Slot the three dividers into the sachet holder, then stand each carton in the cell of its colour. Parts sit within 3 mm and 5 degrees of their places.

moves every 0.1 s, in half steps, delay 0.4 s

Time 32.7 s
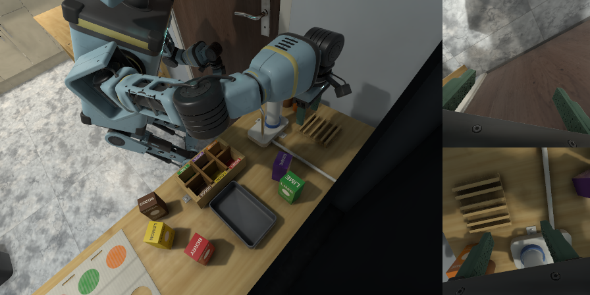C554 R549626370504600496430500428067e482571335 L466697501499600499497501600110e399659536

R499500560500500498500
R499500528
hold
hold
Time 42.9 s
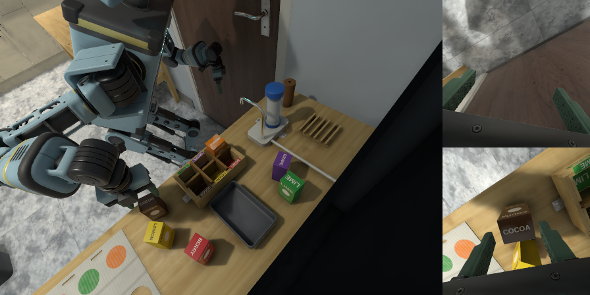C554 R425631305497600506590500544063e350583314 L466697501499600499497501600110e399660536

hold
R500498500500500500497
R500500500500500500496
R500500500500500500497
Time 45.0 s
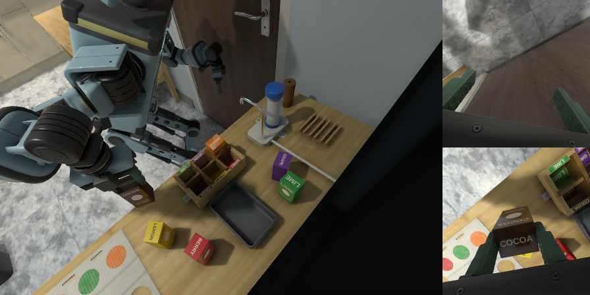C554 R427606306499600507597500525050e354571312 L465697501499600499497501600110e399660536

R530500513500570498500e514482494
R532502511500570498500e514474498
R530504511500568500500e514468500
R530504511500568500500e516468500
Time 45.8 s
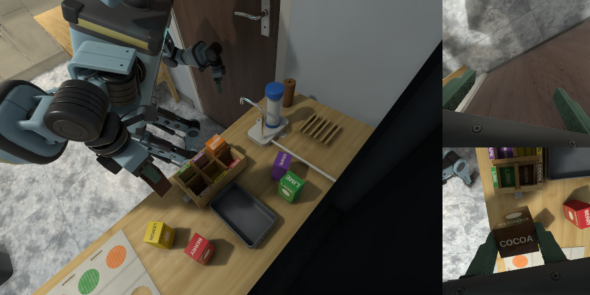C554 R441603311505600505570500429050e361558311 L466697501499600499497501600110e399660536

R530504511500568498500
R530504511500570498500
R530506511500570498500
R530506511500570498500
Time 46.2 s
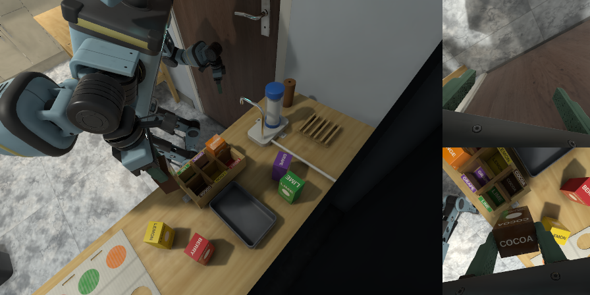C554 R446605313507600502531500405050e365554310 L466697501499600499497501600110e399659536

R528506511500568500500
R528504511500566500500
R526504511500562498500e536486491
R520504508500550498500e526508481
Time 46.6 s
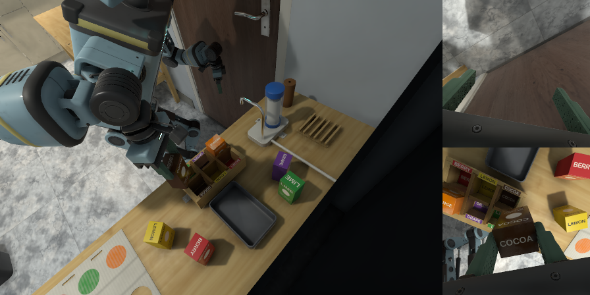C554 R454606316508600498473500404050e373545310 L466697501499600499497501600110e399660536

R514504504500534500500e520508486
R506502502500518500500e512500496
hold
R500498500
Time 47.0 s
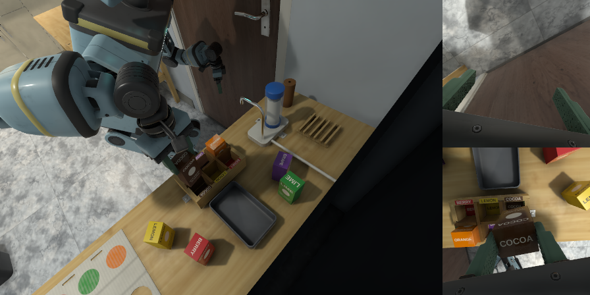C554 R459607318506600495434500425050e380541308 L466697501499600499497501600110e399659536

hold
R500502500
R498514502
R498526502
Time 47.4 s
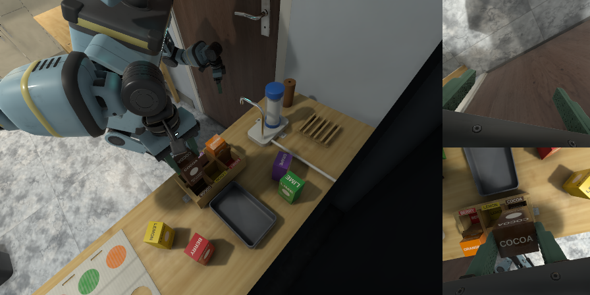C554 R460607318506600495428500431050e382541308 L466697501499600499497501600110e399659536

R496538502
R496546502500502498500
R498546500
R498540500
R500528504
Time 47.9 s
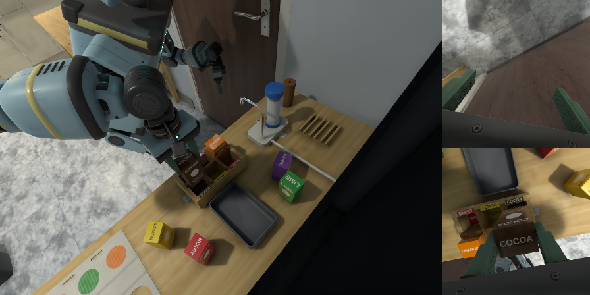C554 R460610318506600495428500431050e382542307 L466697501499600499497501600110e399659536

R500520508
R500530504
R500544498502500500500
R500550498
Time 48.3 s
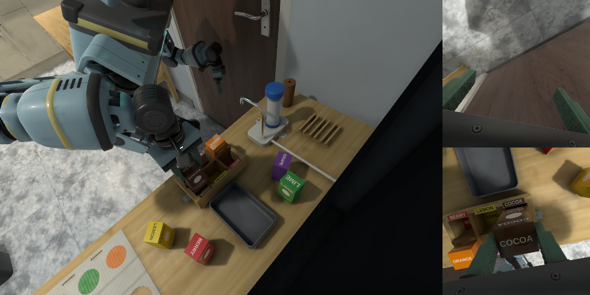C554 R459621319506600494427501431050e384543306 L466697501499600499497501600110e399659536

R500548498
R498536500
R498522500
R500510500
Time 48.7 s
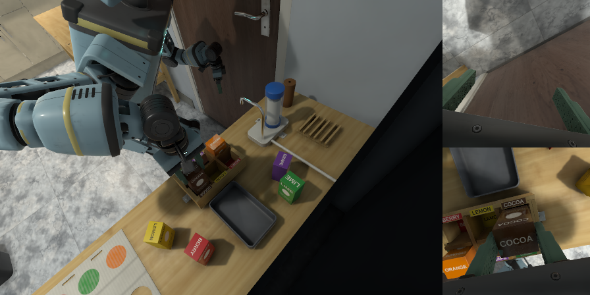C554 R459629319506600495427501431050e387545303 L466697501499600499497501600110e399659536

hold
hold
R500502500500500500517
hold
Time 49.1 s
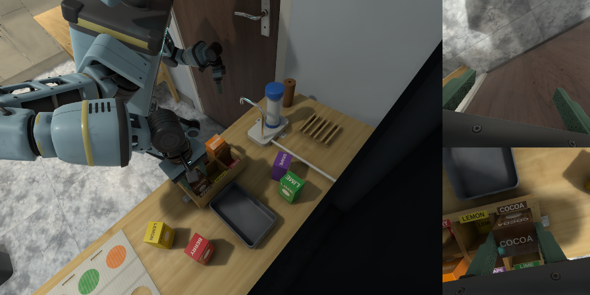C554 R459636319506600495427501431050e390546302 L466697501499600499497501600110e399659536

hold
hold
R500486500
R500466500e484496508
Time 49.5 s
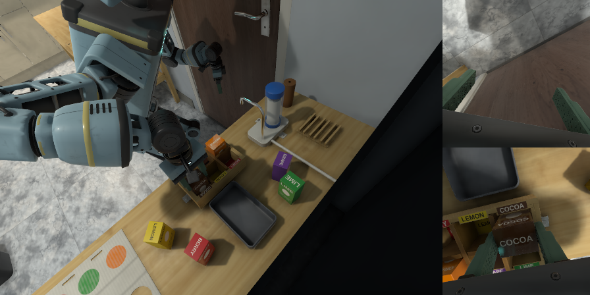C554 R459636319506600495427501431066e390546302 L466697501499600499497501600110e399659536

R502448488500498500500e476494512
R503436468500494502500e472492515
R503446442502490504500e478498510
R506472414504486504500
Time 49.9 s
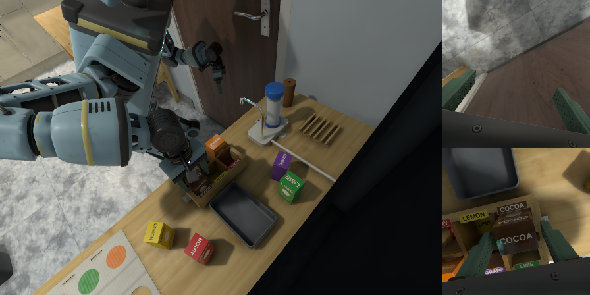C554 R459632319506600495427501431067e388545303 L466697501499600499497501600110e399659536

R506498396504484504500
R506512390502482504500
R506516390502482506500
R506516394502482506500
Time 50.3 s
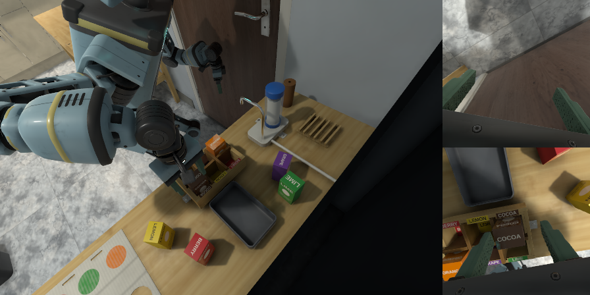C554 R460622307505600497432501426067e383545305 L466697501500600499497501600110e399660536

R506514412500484504500e522530478
R503510438498490502500
R501506464498494502500
R500502486
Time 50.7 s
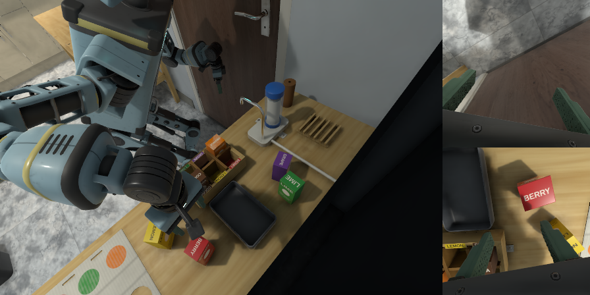C554 R462625283501600500443501418067e388550300 L466697501499600499497501600110e399660536

hold
hold
R504526502500500498497
R508550504502500498496
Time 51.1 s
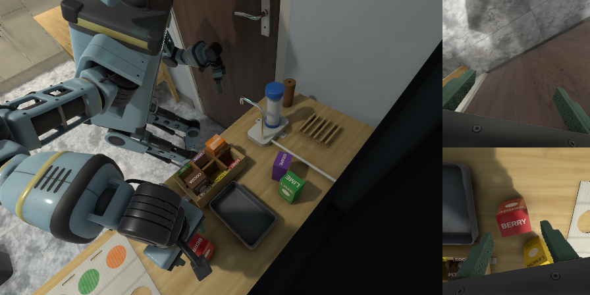C554 R462626274500600500447500415067e390554298 L466697501499600499497501600110e399659536

R506556504502500500497
R502548502
R500528502500500500497
hold
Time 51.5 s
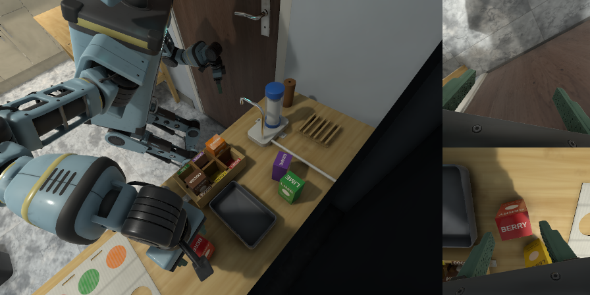C554 R463632275501600501448501415063e392555297 L465697501499600499497501600110e399659536

hold
hold
R500500500
R500500500500500500497
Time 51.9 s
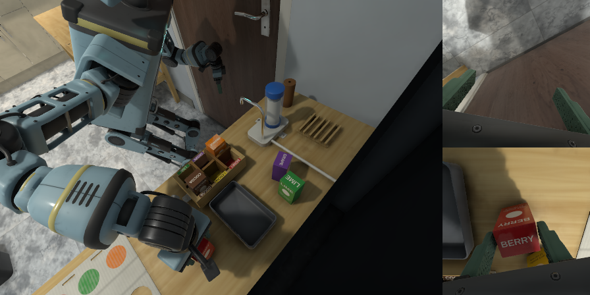C554 R463638275500600501447501415058e393557296 L466697501499600499497501600110e399659536

hold
R500500500500500500497
hold
R500500500500500500497
hold
R500500500500500500497
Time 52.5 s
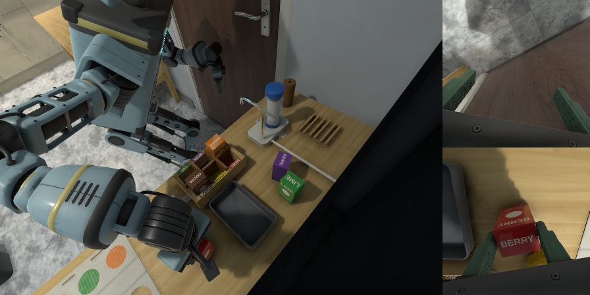C554 R463638275500600501447501415052e393557296 L466697501499600499497501600110e399659536

hold
R500486502
R502462506
R508436524500502500500e486486510
R517418552500506500500e486480512
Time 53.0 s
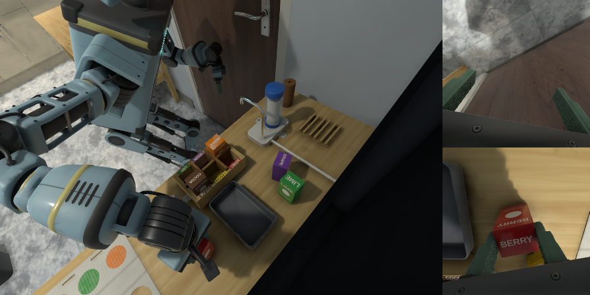C554 R463638275500600501447501415049e393557296 L466697501499600499497501600110e399659536

R524418578500510500500e496478510
R530432599500512500500e506482506
R534448609500512500500e518490500
R536458613500512500500
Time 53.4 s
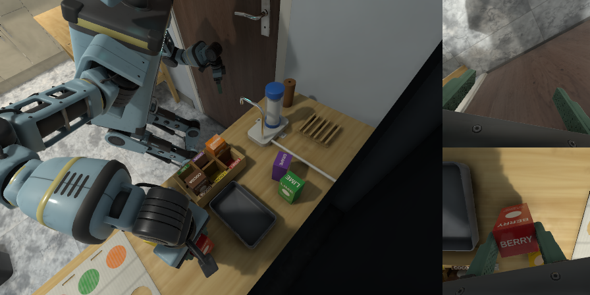C554 R464628279501600501446501416049e391554298 L465697501499600499497501600110e399660536

R536466617500512500500
R536474621500512500500
R536482617502512500500
R534490605502512500500
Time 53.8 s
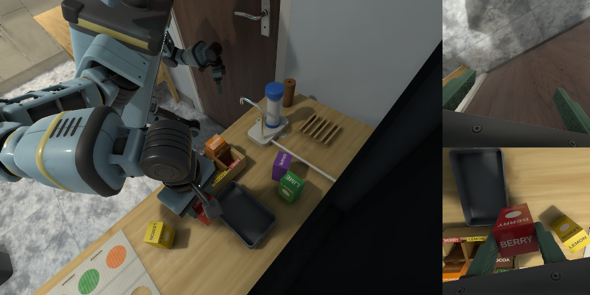C554 R470615297501600500440500420049e393551299 L466697501499600499497501600110e399660536

R530494595502510500500
R523496574502508500500
R517498552502506500500
R509500526
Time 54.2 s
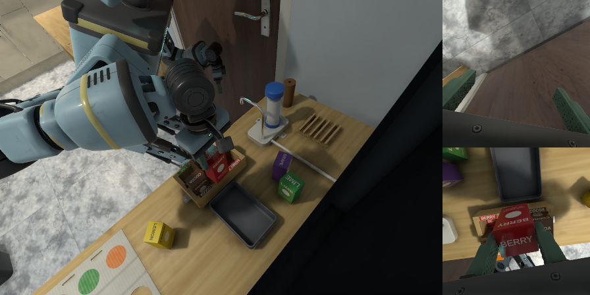C554 R477608323500600499433500426049e404551297 L466697501499600499497501600110e399659536

hold
R500500500
hold
R502502500
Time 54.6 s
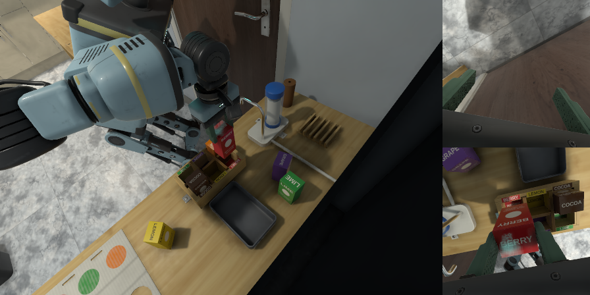C554 R482607340500600499428499431049e417545301 L466697501499600499497501600110e399659536

R500514500
R498528502502502498500
R498540502
R498544500
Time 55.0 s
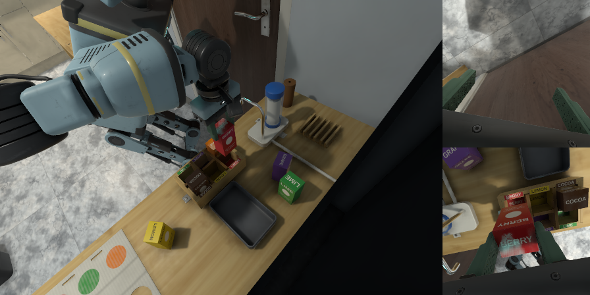C554 R482607340500600500428500431049e417545300 L466697501499600499497501600110e399659536

R500544500
R498540502
R496528502
R494520500
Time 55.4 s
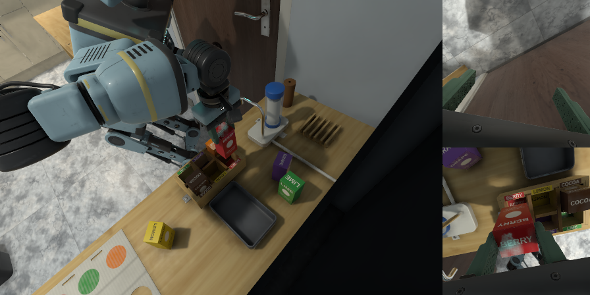C554 R482614340501600501427501431049e418548299 L466697501499600499497501600110e399659536

R496530500
R502544500
R502550500
R500546500
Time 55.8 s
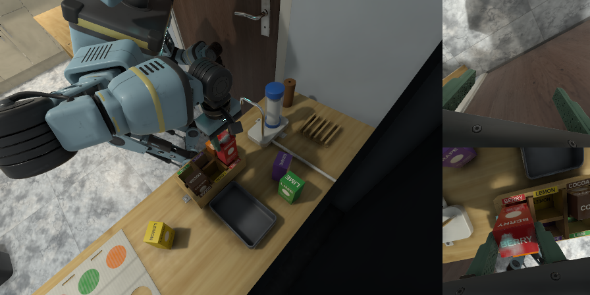C554 R482622340501600501427501431049e419551298 L466697501499600499497501600110e399659536

R500534500
R500522500
R500510500
hold
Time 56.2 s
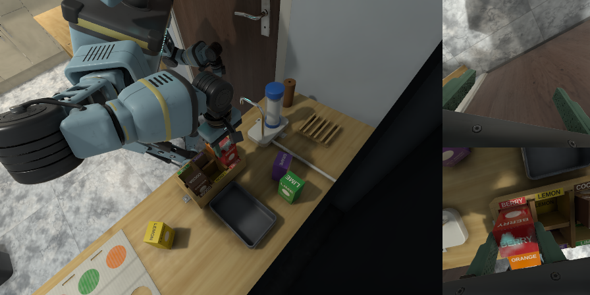C554 R482630340501600501427501431049e421553297 L466697501499600499497501600110e399659536

hold
R500502500502500500509
hold
hold
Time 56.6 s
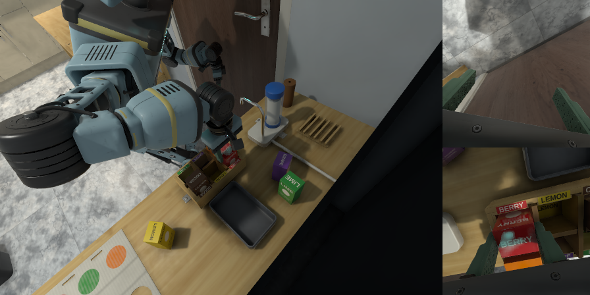C554 R482635340501600501427501431049e423555297 L466697501499600499497501600110e399659536

hold
hold
hold
hold
hold
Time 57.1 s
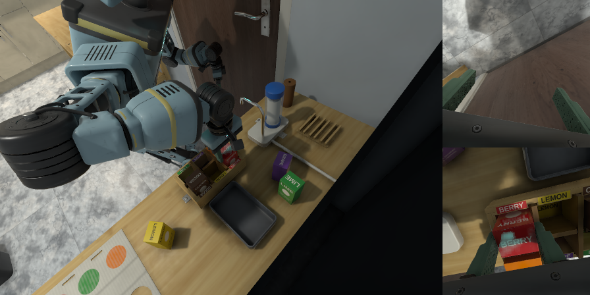C554 R482635340501600501427501431049e423555296 L466697501499600499497501600110e399659536

R500494500
R500472500
R496450494498494500500
R484438480498478500500
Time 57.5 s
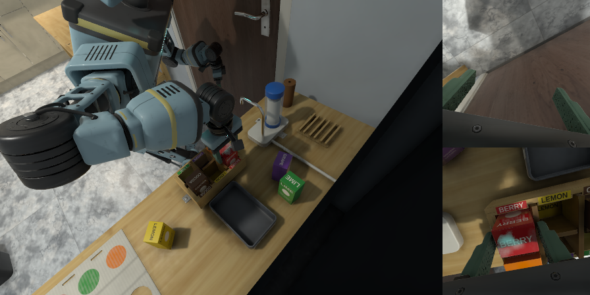C554 R482636340501600501427501431058e423555296 L466697501499600499497501600110e399659536

R471440467500462500500
R459460455500448500500e426486503
R453482445500440502500e422476510
R451496441500436502500
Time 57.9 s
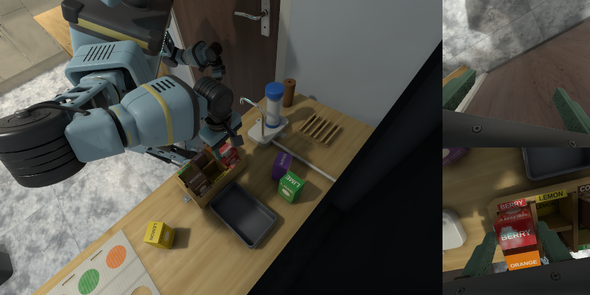C554 R481628339501600501430501428058e417553296 L466697501499600499497501600110e399659536

R451504443500434502500
R449508443498434500500
R449508443498432500500
R451506443498432502500
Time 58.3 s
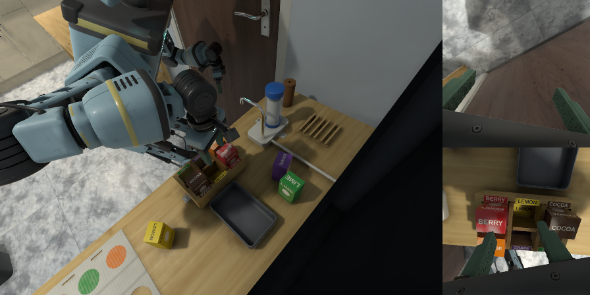C554 R472621329501600501464502407058e401550298 L465697501499600499497501600110e399660536

R451506443500434502500
R451508443500434502500
R451508443500434500500
R451506443498434500500
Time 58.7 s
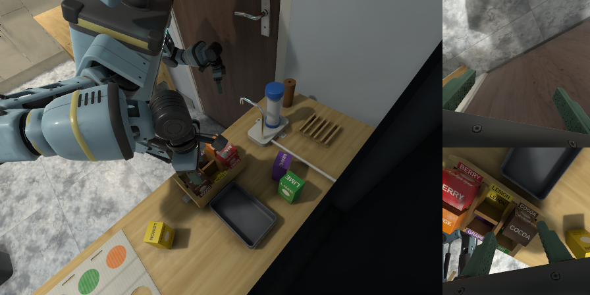C554 R461622317501600501514501401058e386548302 L466697501499600499497501600110e399660536

R451506443498434500500
R451508443500434502500
R451508445500434502500e460520513
R453506445500436500500e464524511
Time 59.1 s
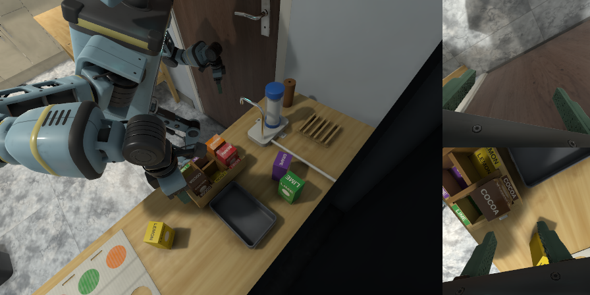C554 R452624306500600501554501416058e377549305 L466697501499600499497501600110e399660536

R457506449500438500500e470520511
R465506461498452500500e480512510
R479504474498470500500e486508506
R490500486500484500500
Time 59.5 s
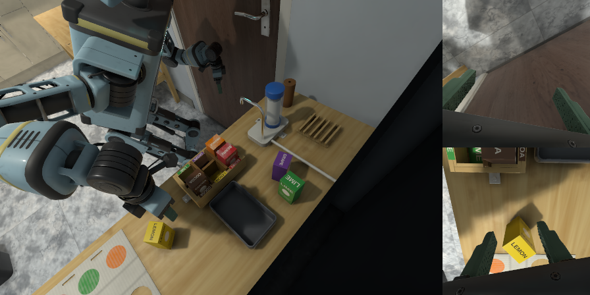C554 R440626292500600501591500458058e365554309 L466697501499600499497501600110e399659536

R496500496
hold
hold
R504524504500502502497
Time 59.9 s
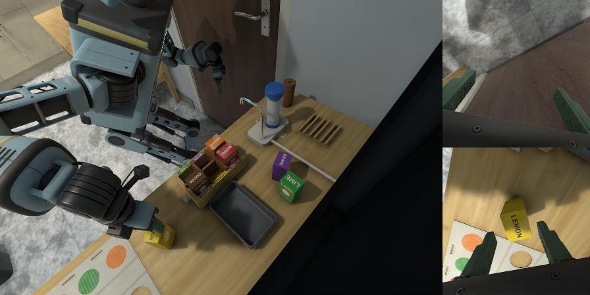C554 R433627284501600500599499488058e362556311 L466697501499600499497501600110e399659536

R506548504500502502496
R504554502500502500500
R502544502500502500497
R500526502500500500500
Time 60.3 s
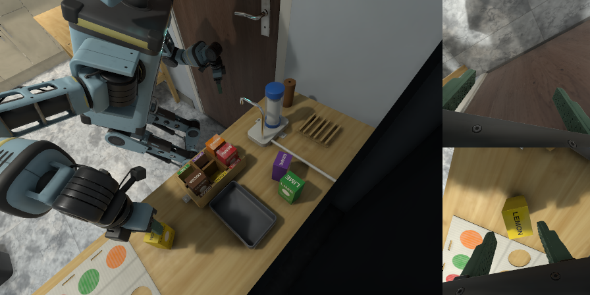C554 R433627284501600500599500488058e362556311 L466697501499600499497501600110e399659536

R500508500500500500497
R500500500
hold
R500500500500500500497
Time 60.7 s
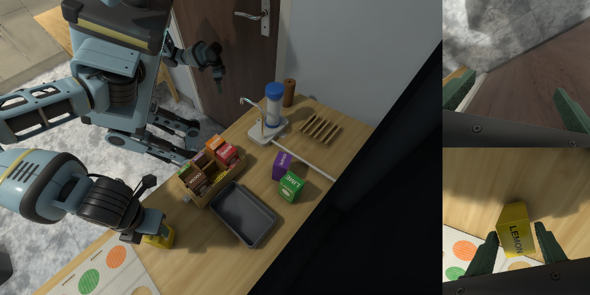C554 R434638284500600500599500487051e365558308 L466697501499600499497501600110e399659536

hold
R500500500500500500497
hold
R500500500500500500497
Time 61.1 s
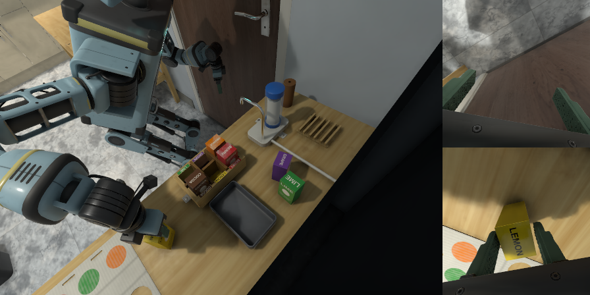C554 R434638284500600501599500487045e365558308 L466697501499600499497501600110e399659536

hold
R500496500500500500497
R502476500e492500506
R504450504e490494510
R516422518500508500500e492482512
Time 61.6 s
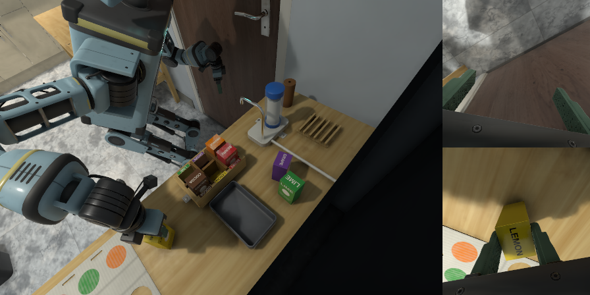C554 R434638284500600500599500487040e365558308 L466697501499600499497501600110e399659536

R529406535500516500500e504474508
R547412555500524500500e518472500
R559430569498530500500e534472491
R568444581500534500500
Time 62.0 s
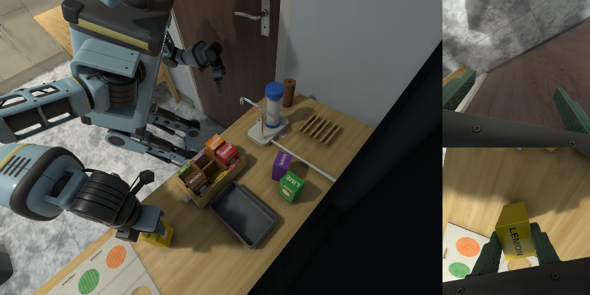C554 R435628286500600500599500485040e364556310 L466697501499600499497501600110e399660536

R572454587500536500500
R574466589500538500500
R576476591500540498500
R576486589500540498500
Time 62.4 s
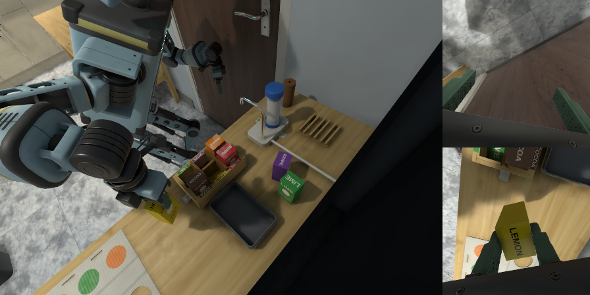C554 R445613298500600499595500467040e368551309 L466697501499600499497501600110e399660536

R572496583500536498500
R553508563502528500500
R531516539502518500500
R516512518
